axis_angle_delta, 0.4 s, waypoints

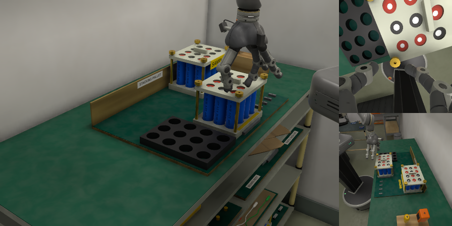R 405 144 199, 0 0 -100, 4 -100 0, 51, tips 0 -45 176, 30 125 157, 0 29 178, -30 120 161. Base. Camera -393 843 623, 77 -45 -45, -50 -87 2

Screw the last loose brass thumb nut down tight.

position: 0.1 0.0 -2.2; rotation: 0.00 0.01 1.00 18.7; gripper: 3.2; thumb: 0.0 1.4 0.0; index: 0.0 0.0 0.0; middle: 0.0 -0.5 -0.1; ring: 0.0 0.4 -0.4
base: 0.0 0.0 0.0
